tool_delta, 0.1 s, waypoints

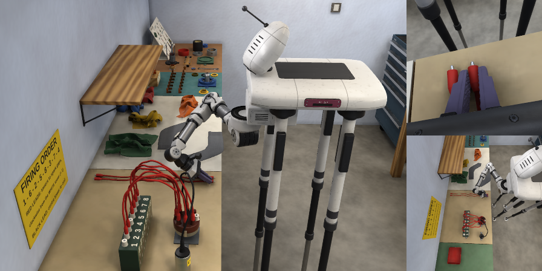R 27 1187 1675, 77 64 -4, -4 -1 -100, 12. Base. Camera 1202, 0 49 87, 100 0 0

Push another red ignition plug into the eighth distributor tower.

R511503483501500499488 B500500500
